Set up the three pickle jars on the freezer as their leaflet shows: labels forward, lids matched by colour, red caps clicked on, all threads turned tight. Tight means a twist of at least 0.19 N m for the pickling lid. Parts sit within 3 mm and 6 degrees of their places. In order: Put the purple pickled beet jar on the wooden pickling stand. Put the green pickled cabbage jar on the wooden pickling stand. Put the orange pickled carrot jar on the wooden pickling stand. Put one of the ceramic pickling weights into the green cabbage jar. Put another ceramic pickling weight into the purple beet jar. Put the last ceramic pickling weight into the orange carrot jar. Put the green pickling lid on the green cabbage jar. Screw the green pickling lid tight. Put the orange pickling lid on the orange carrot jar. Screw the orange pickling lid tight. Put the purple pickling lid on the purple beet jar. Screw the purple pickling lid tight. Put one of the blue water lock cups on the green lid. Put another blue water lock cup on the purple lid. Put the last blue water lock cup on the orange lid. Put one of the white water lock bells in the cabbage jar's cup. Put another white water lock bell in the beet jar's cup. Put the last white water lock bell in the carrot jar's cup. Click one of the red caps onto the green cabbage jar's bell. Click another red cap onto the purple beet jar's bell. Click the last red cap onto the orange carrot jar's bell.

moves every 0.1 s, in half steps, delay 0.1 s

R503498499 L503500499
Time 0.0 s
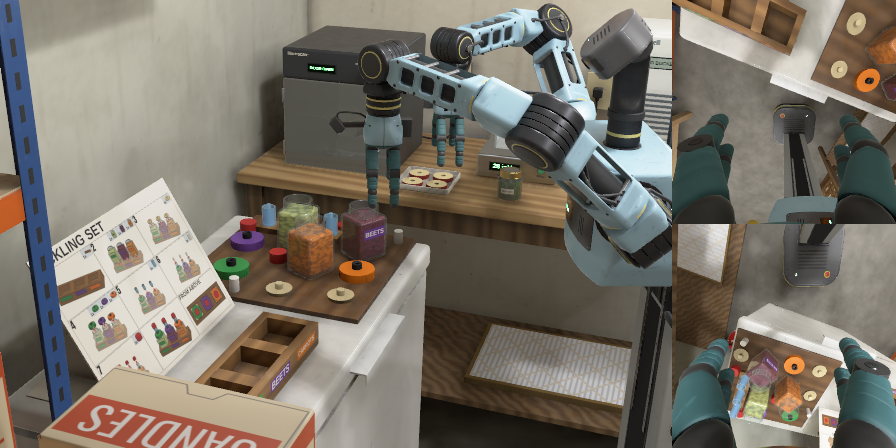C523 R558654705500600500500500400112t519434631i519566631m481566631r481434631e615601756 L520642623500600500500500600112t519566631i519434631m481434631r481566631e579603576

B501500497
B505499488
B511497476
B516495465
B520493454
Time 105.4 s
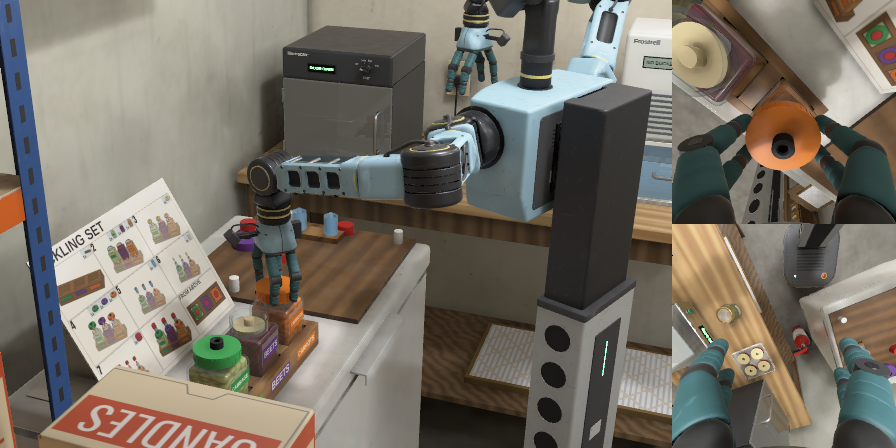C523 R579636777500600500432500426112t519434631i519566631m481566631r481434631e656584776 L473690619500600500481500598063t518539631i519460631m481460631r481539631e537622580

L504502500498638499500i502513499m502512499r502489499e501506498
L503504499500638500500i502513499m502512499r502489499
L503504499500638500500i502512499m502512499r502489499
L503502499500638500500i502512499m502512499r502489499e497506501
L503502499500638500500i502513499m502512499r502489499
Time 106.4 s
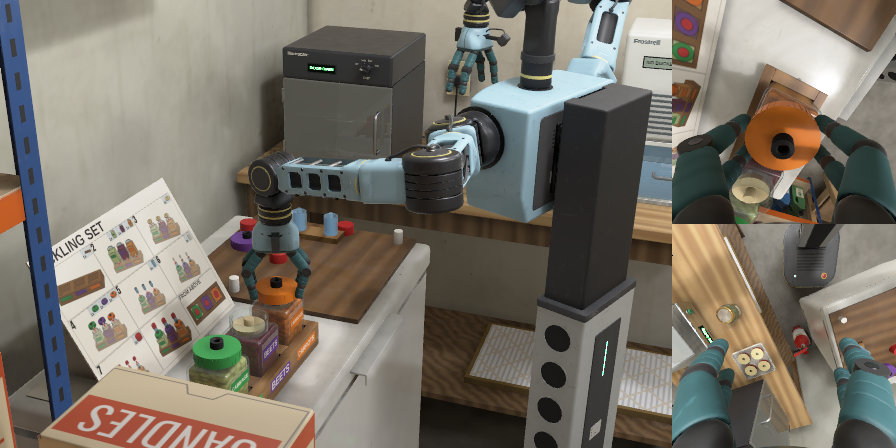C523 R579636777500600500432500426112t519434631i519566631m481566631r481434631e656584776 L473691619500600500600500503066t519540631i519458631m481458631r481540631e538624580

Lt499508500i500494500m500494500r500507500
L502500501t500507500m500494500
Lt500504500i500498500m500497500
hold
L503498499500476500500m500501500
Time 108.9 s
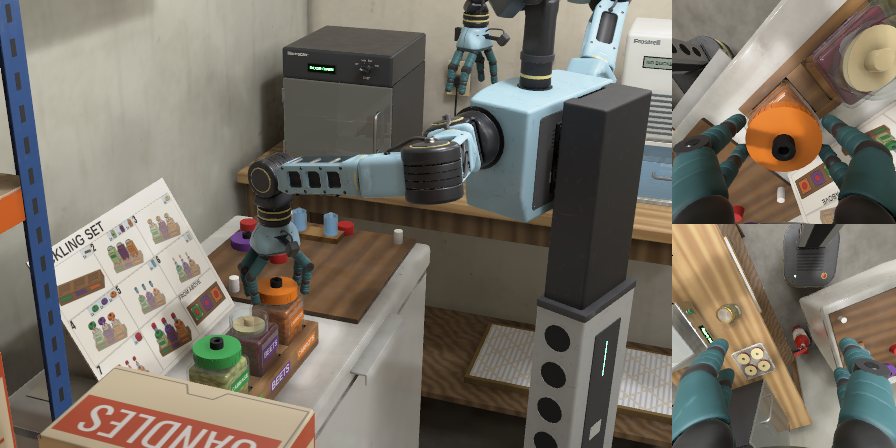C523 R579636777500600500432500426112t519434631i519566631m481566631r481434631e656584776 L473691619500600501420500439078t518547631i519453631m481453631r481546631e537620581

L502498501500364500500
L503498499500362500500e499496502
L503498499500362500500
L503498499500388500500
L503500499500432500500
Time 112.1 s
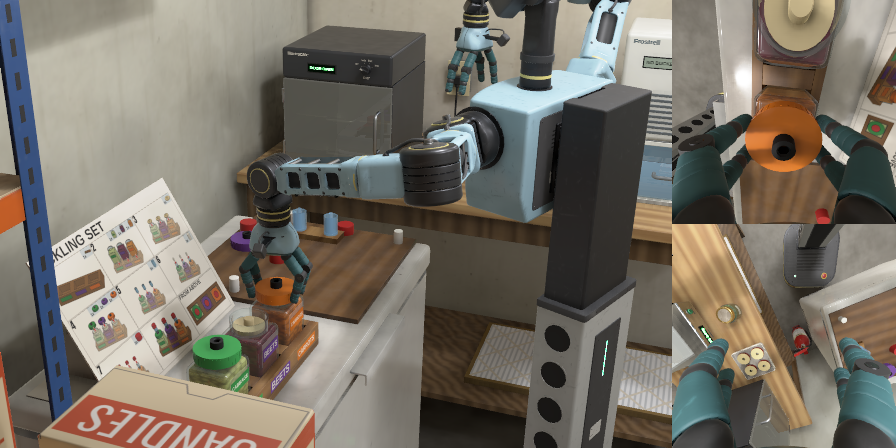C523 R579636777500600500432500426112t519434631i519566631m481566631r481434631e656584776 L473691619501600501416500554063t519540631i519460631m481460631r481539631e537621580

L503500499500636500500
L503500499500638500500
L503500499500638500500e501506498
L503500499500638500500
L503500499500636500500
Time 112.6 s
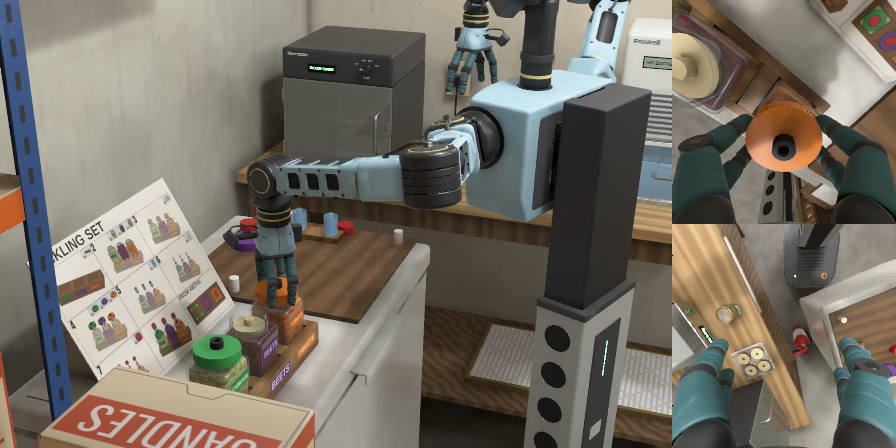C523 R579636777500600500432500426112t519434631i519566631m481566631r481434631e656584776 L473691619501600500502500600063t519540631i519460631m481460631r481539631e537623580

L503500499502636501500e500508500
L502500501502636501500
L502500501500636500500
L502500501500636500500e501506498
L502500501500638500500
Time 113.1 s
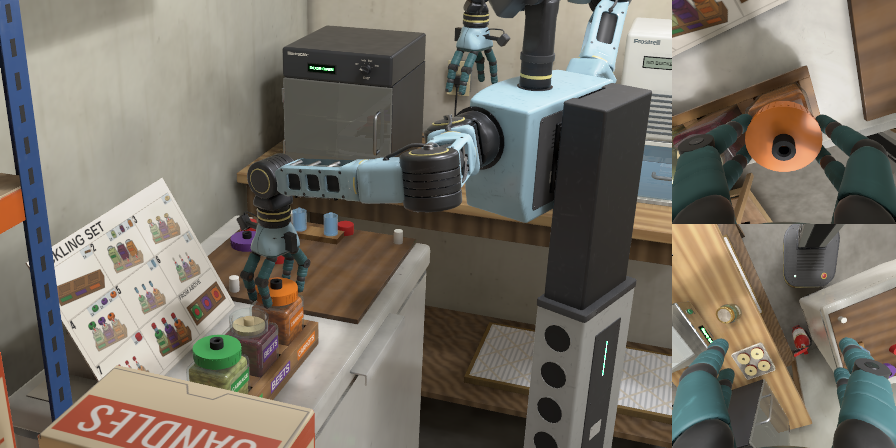C523 R579636777500600500432500426112t519434631i519566631m481566631r481434631e656584776 L473692619500600499580500560063t519540631i519460631m481460631r481539631e537623580

L502500501500630500500
L502500501500592500500
L502500501500550500500i500511499
hold
hold
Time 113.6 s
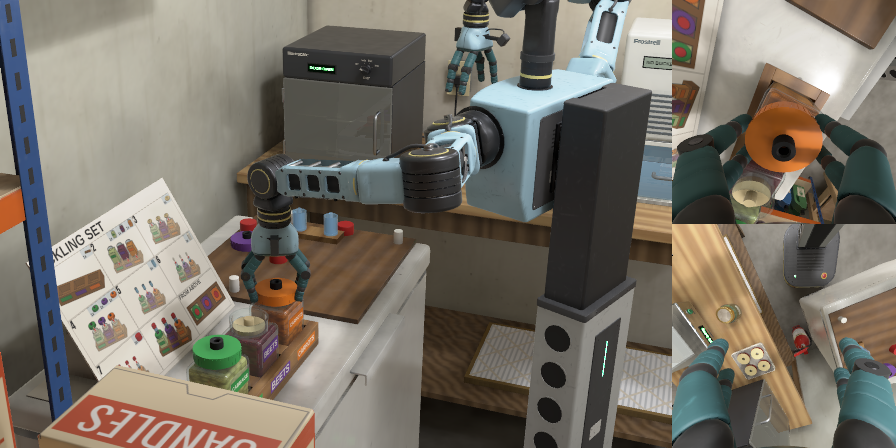C523 R579636777500600500432500426112t519434631i519566631m481566631r481434631e656584776 L473692619500600499600500504063t520539631i519460631m481460631r481540631e537623580

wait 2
Lt499498500i500505500m500505500r500494500
Lt500499500i500499500m500501500r500499500
Lt500502500i500498500m500498500r500502500
Lt500504500i500496500m500496500r500504500
Lt500509500i500492500m500492500r500508500
Lt499509500i500494500m500492500r500508500
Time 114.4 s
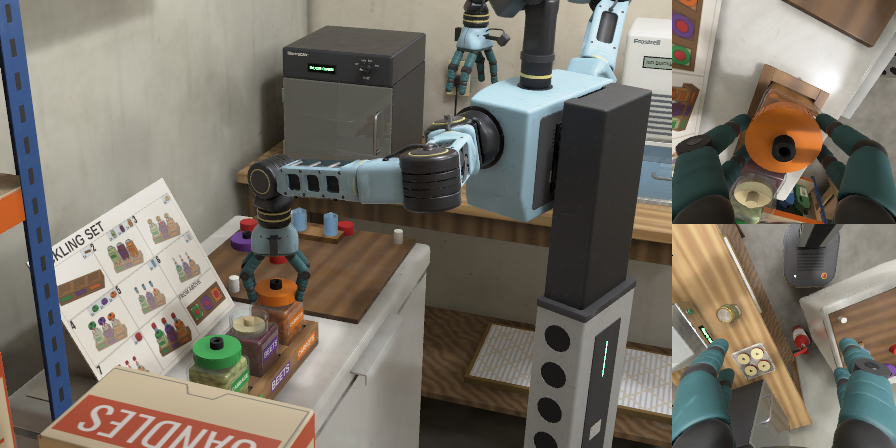C523 R579636777500600500432500426112t519434631i519566631m481566631r481434631e656584776 L473692619500600499600500503072t520544631i519455631m481456631r481544631e537623580

Lt499505500m500495500r500504500
Lt499501500i500499500m500499500
hold
L503498499
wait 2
L504482500
L504464500
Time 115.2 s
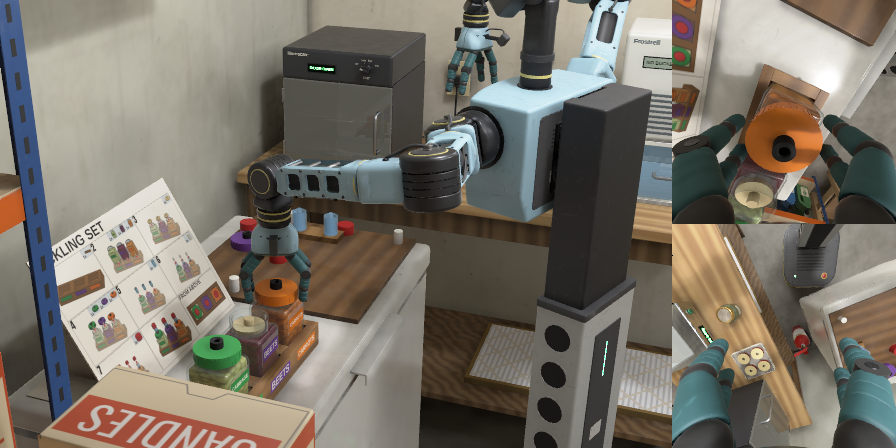C523 R579636777500600500432500426112t519434631i519566631m481566631r481434631e656584776 L473691619500600499600500502080t519549631i519452631m481451631r481549631e537623580

L503442499e511504496
L502430501
L502434501
L502448501
L503468499
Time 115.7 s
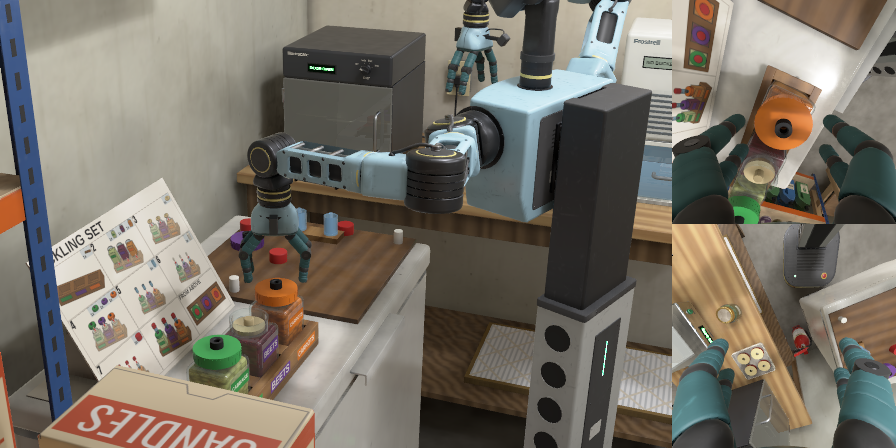C523 R579636777500600500432500426112t519434631i519566631m481566631r481434631e656584776 L473680619500600500600500502080t519548631i519452631m481451631r481549631e538623580

hold
L503494499
hold
hold
B500498495
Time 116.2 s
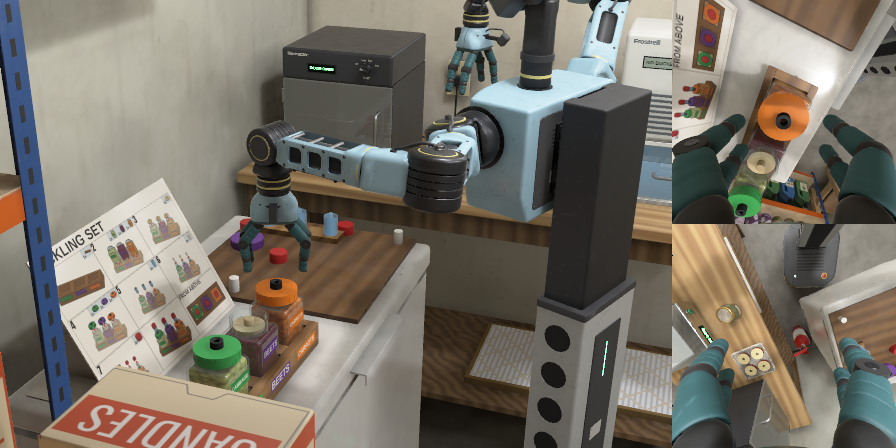C523 R579636777500600500432500427112t519434631i519566631m481566631r481434631e656584776 L473677619500600499600500502080t519548631i519452631m481451631r481549631e538623580

B501494482
B503488464
B504484450
B504482444
B504482446
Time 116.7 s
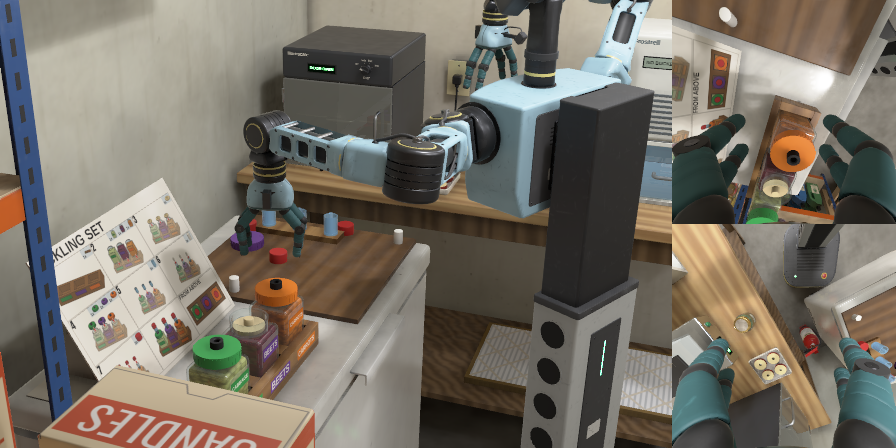C523 R600636787500600500421500438112t519434631i519566631m481566631r481434631e673584774 L469677649500600499599500486080t519548631i519452631m481451631r481549631e529623596

B503485456
B502491473
hold
hold
hold
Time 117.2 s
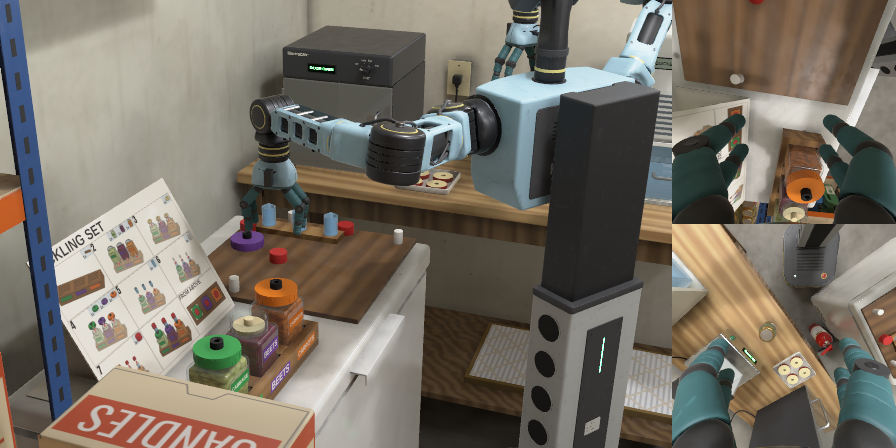C523 R609636790500600500417500444112t519434631i519566631m481566631r481434631e683584771 L470677660500600499598500479080t519548631i519452631m481451631r481549631e524623607

hold
hold
hold
hold
hold
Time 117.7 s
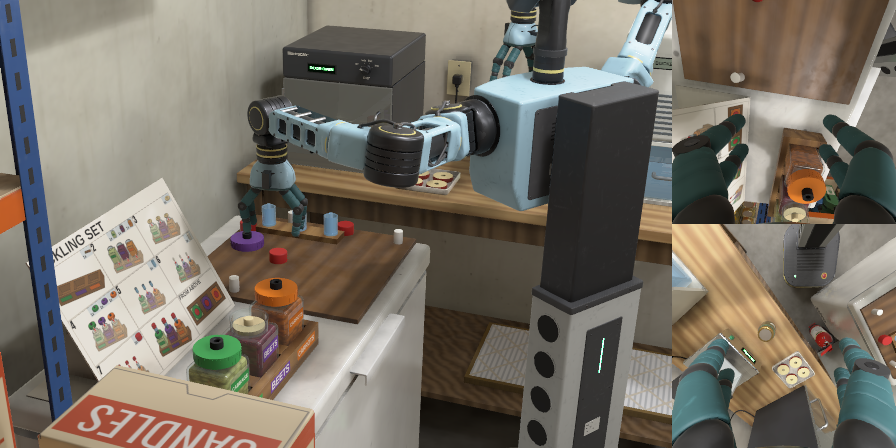C523 R609636790500600500417500444112t519434631i519566631m481566631r481434631e683584771 L469677660500600499598500479080t519548631i519452631m481451631r481549631e524623607

hold
hold
hold
L499504517500480500500
L491512538500458500500
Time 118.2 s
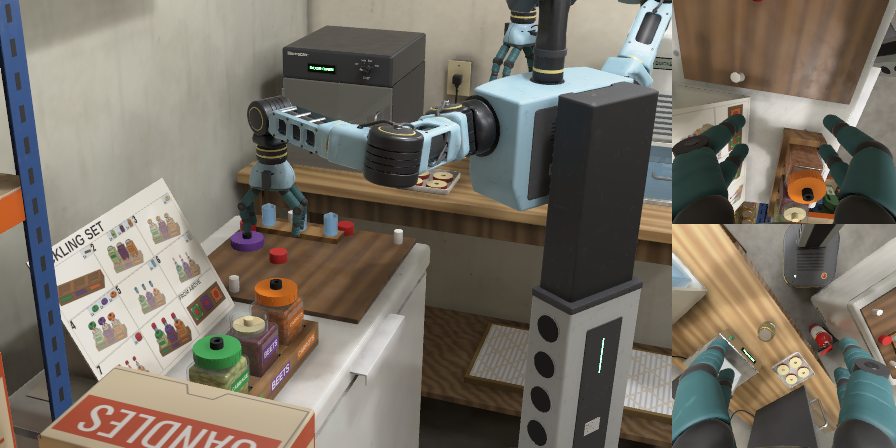C523 R609636789500600500417500444112t519434631i519566631m481566631r481434631e683584771 L469677661500600499598500482080t519548631i519452631m481451631r481549631e524623607

L482522567500428500500
L477530588500406500500
L472536604499388502500
L471538615501378503500e413528570
L470540618501372503500
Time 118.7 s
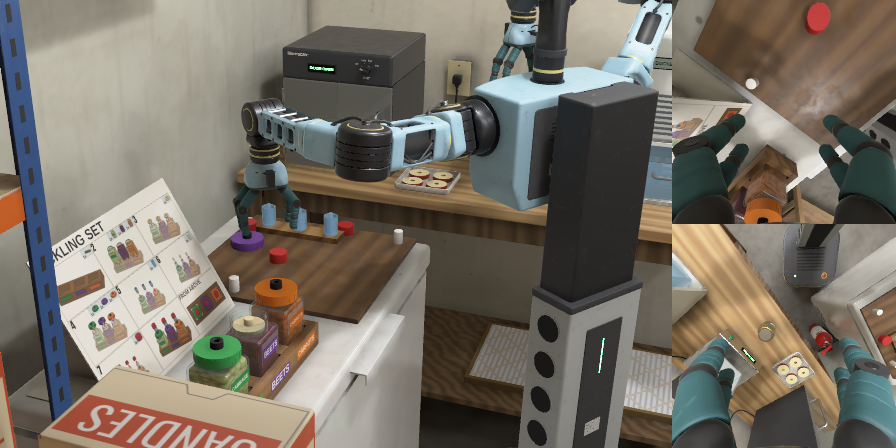C523 R609636790500600500417500444112t519434631i519566631m481566631r481434631e683584771 L464684679501600499587500549080t519548631i519452631m481451631r481549631e508625618

L471540619501370503500
L471542616501370503500
L470544618501370503500
L470544618501370503500
L471546619501370503500
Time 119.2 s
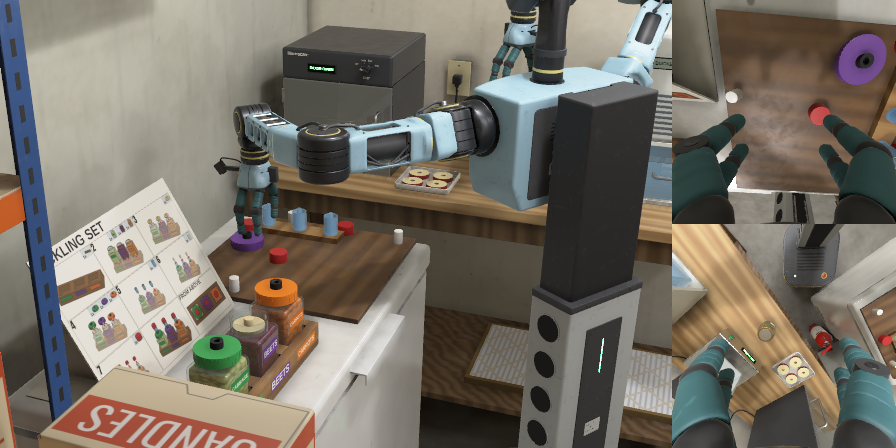C523 R609636790500600500417500444112t519434631i519566631m481566631r481434631e683584771 L456694707502600499500501600080t519548631i519452631m481451631r481549631e492634638

L472548617500370504500
L471550615500374504500e470534614
L473552611500392504500e479534616
L472552604500416504500t500502500i500498500m500498500r500501500e489532614
L480552581501448503500
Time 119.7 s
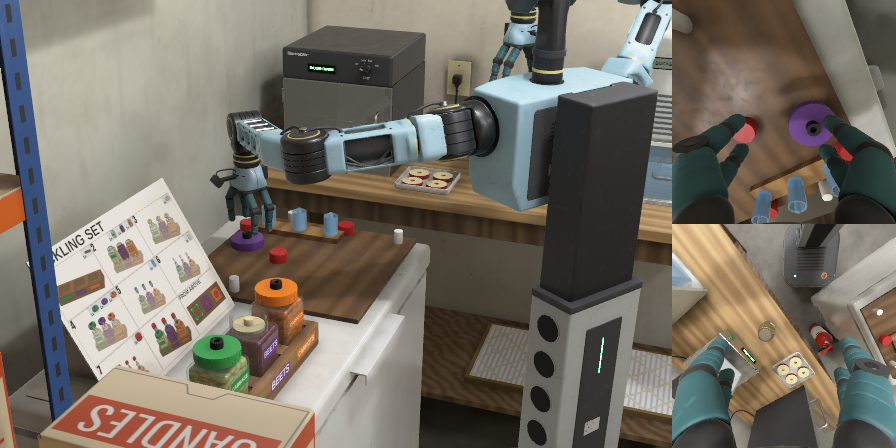C523 R609636790500600500417500444112t519434631i519566631m481566631r481434631e683584771 L449706731501600499428502570082t519549631i519451631m481451631r481549631e486642662

L488546554
L494530528r500501500
hold
hold
hold
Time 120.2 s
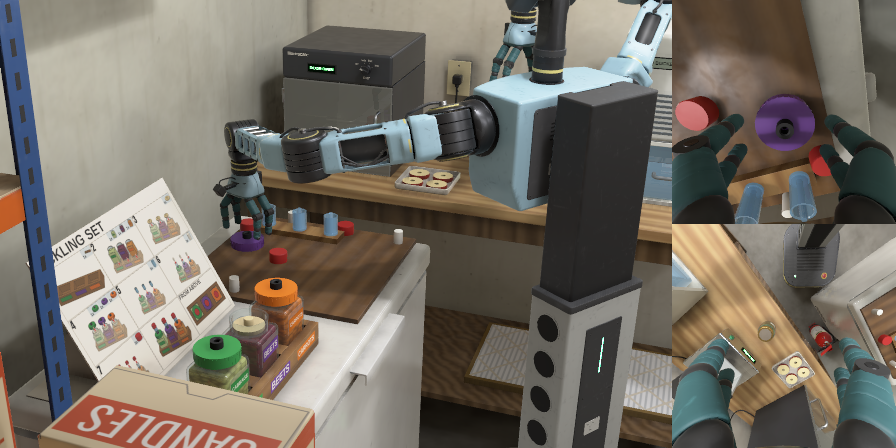C523 R609636789500600500417500444112t519434631i519566631m481566631r481434631e684584771 L448711736501600500424501565084t519550631i519450631m481450631r481550631e486645671

hold
L500514500
L500528500501500503500
L503538499
L503540499
L503528499
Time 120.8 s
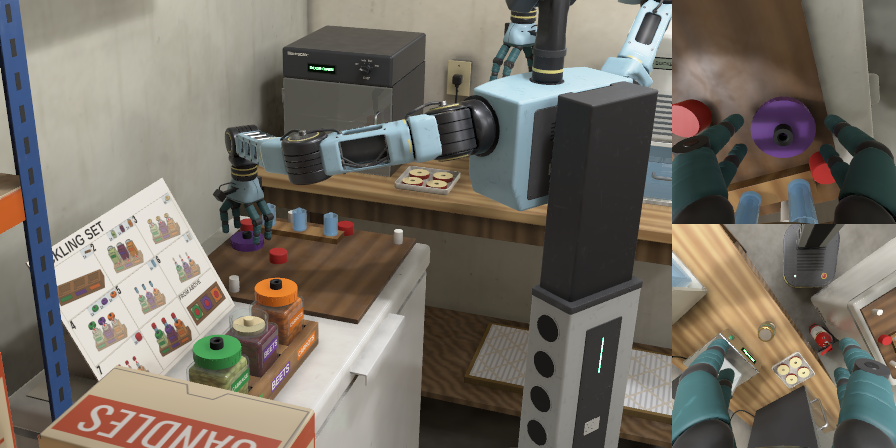C523 R609636790500600500417500444112t519434631i519566631m481566631r481434631e683584771 L448717736500600500424500565084t519550631i519450631m481450631r481550631e487647671

hold
hold
Lt500494500i500506500m500505500r500494500
Lt500488500i500512500m500512500r500488500
Lt500488500i500512500r500488500
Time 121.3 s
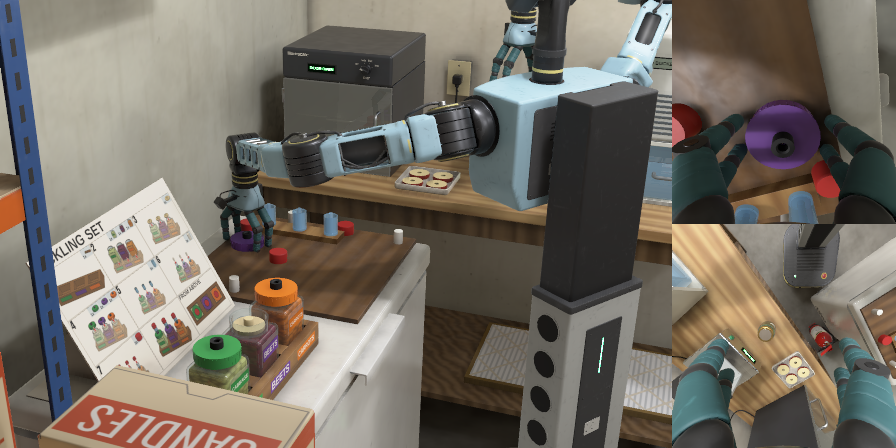C523 R609636790500600500417500444112t519434631i519566631m481566631r481434631e683584771 L448718736499600500424499565073t519544631i519455631m481454631r481545631e487648672

Lt500489500i500512500m500511500r500488500
Lt500499500i500502500m500501500r500499500
Lt500497500i500508500m500507500r500494500
Lt500493499i500513499m500512499r500489499
Lt500492499i500514499m500513499r500488499
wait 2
L502478492500490500500
L501458478500478500500
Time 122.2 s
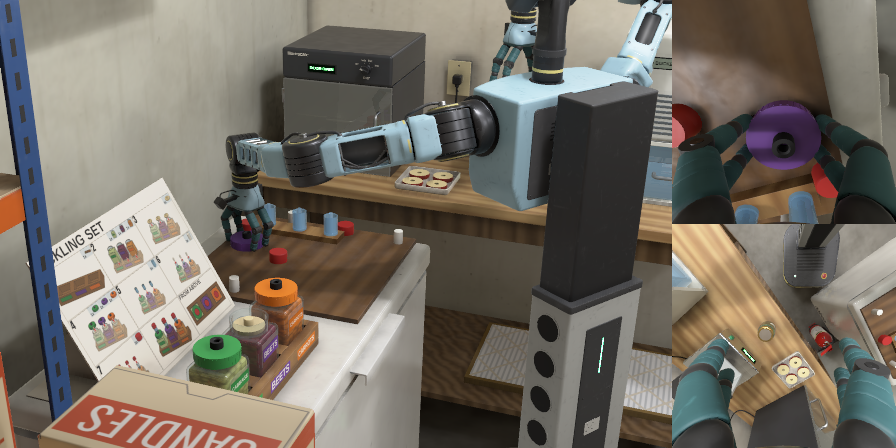C523 R609636790500600500417500444112t519434631i519566631m481566631r481434631e683584771 L447718736499600500423499564063t519539631i519460631m481460631r481539631e487647671

L498438446500454500500
L496430412500434500500
L495428381500416500500
L495432363500406500500
L499436354499402497500
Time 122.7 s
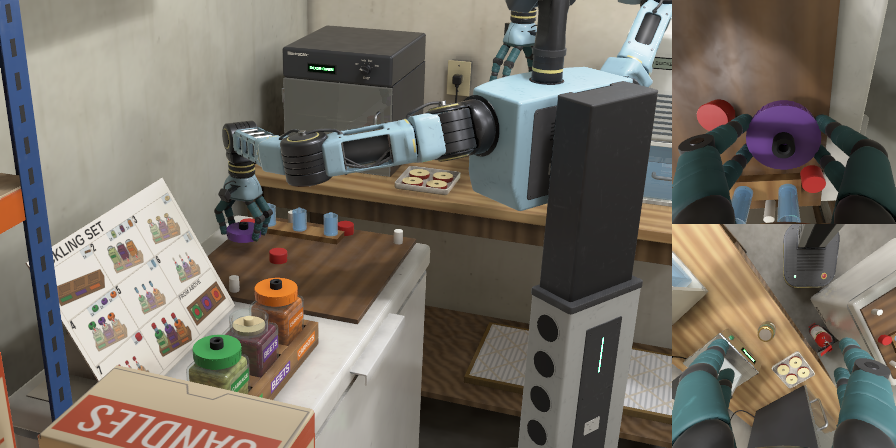C523 R609636790500600500417500444112t519434631i519566631m481566631r481434631e683584771 L446705721498600500404498528063t519539631i519460631m481460631r481539631e487640652

L501440351499400497500
L503442350499400497500
L507444347499400497500
L510446346499400497500
L511448347499400497500e570458411
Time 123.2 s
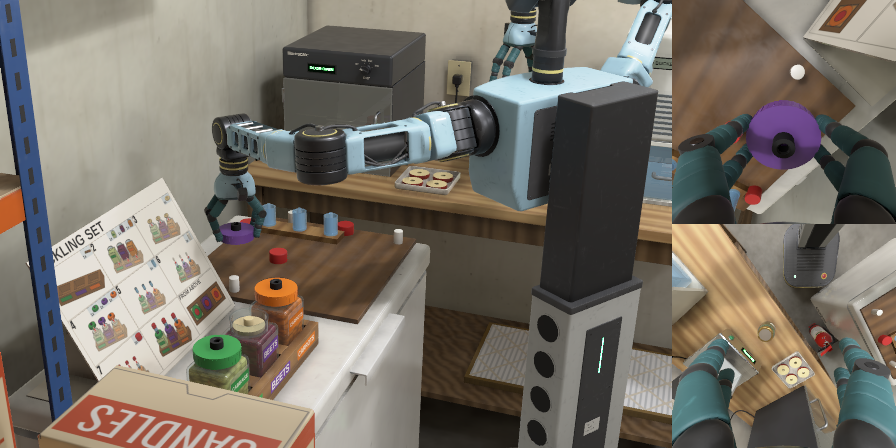C523 R609636789500600500417500444112t519434631i519566631m481566631r481434631e683584771 L447692685499600500414499449063t519539631i519460631m481460631r481539631e498629628

L516450346499400497500e574460420
L518454347499400497500e577466428
L520456346498400499500e580466436
L521456345498400499500e581472443
L523458345500400500500e580474451
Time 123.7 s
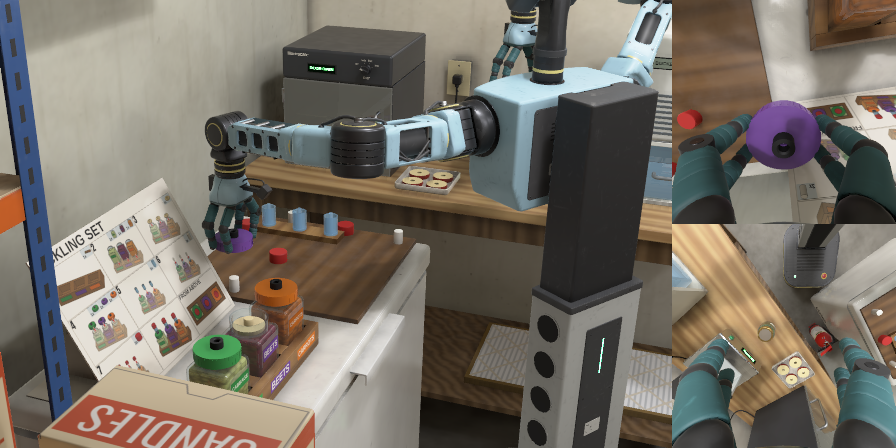C523 R609636789500600500417500444112t519434631i519566631m481566631r481434631e683584771 L449683656500600500463500407063t519539631i519460631m481460631r481539631e515622613

L526460344500400500500e576476460
L530464344501400498500e572478467
L532466345499400497500e567482474
L535472344498400499500e560484479
L538480346498404499500e554486483
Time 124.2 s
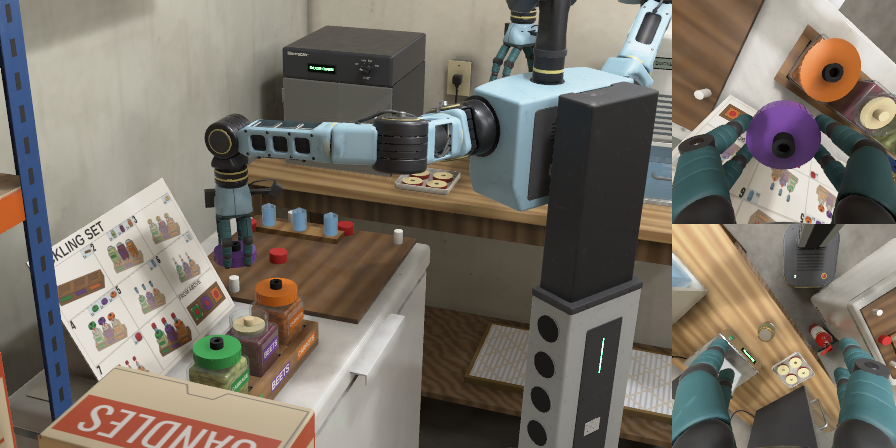C523 R609636789500600500417500444112t519434631i519566631m481566631r481434631e683584771 L455676623500600501536500407063t519539631i519460631m481460631r481539631e530617605

L539492353498420499500e548492487
L538506365498440499500e535500490
L531522400498466499500
L520532437497484501500
L512528470
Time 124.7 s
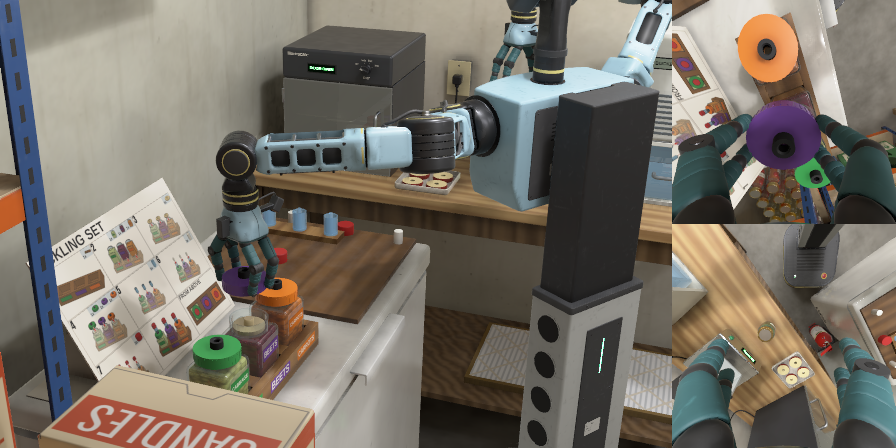C523 R609636789500600500417500444112t519434631i519566631m481566631r481434631e683584771 L462676595501600501575500434063t519539631i519460631m481460631r481539631e538618603

hold
hold
hold
hold
L502512501
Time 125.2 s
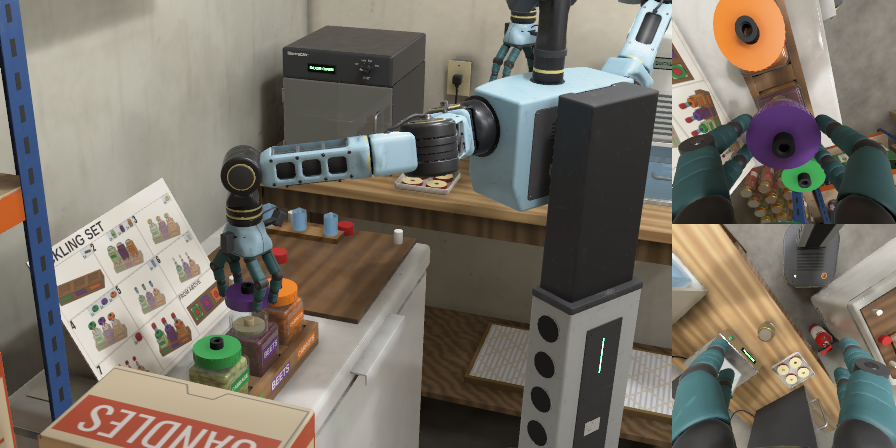C523 R609636789500600500417500444112t519434631i519566631m481566631r481434631e683584771 L463679593500600500576500435063t519539631i519460631m481460631r481539631e538618603

L502528501
L502540501
L502542501
L502538501
L502530501
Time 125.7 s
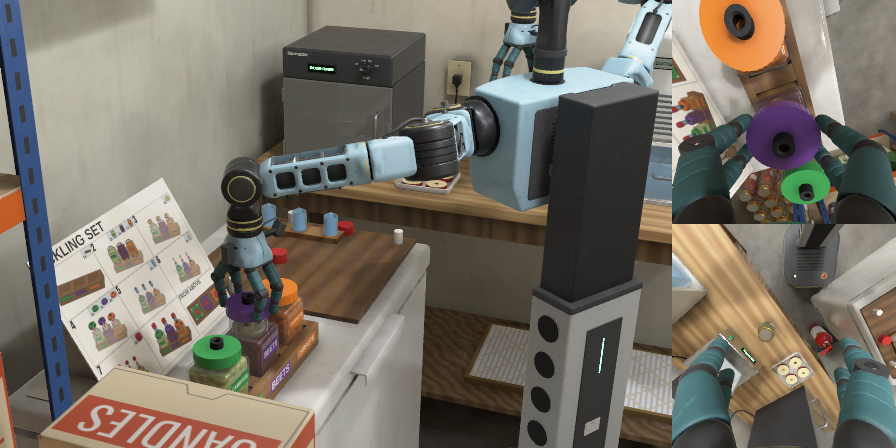C523 R609636789500600500417500444112t519434631i519566631m481566631r481434631e683584771 L463686593500600500576500435063t519539631i519460631m481460631r481539631e538620603

L502518501
hold
hold
L502500501
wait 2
L502500501500546500500e499512497
